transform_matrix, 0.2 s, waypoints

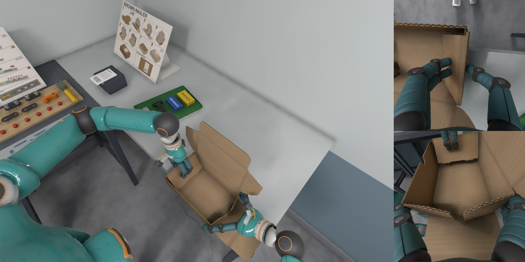R 472 -100 40, -2 85 -52, 100 -2 -7, 126, tips 0 -92 134, 12 87 139, -12 83 141. L 461 101 57, 0 -16 -99, 1 99 -16, 25, tips 0 20 144, 12 -22 145, -12 -22 145. Base. Camera 240 -182 759, 44 41 -80, 70 -72 2
right matrix: 0.067 0.998 -0.020 0.472 0.524 -0.018 0.852 -0.100 0.849 -0.067 -0.524 0.040; gripper: 0.126; thumb: 0.000 -0.092 0.134; index: 0.012 0.087 0.139; middle: -0.012 0.083 0.141
left matrix: -1.000 0.008 0.003 0.461 0.007 0.987 -0.163 0.101 -0.004 -0.163 -0.987 0.057; gripper: 0.025; thumb: 0.000 0.020 0.144; index: 0.012 -0.022 0.145; middle: -0.012 -0.022 0.145
base: 0.000 0.000 0.000

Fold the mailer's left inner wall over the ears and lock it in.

right matrix: 0.067 0.998 -0.021 0.472 0.524 -0.017 0.851 -0.099 0.849 -0.068 -0.524 0.040; thumb: 0.000 -0.092 0.135; index: 0.012 0.085 0.140; middle: -0.012 0.082 0.141
left matrix: -1.000 0.007 -0.001 0.460 0.007 1.000 -0.027 0.103 0.000 -0.027 -1.000 0.040; index: 0.012 -0.020 0.145
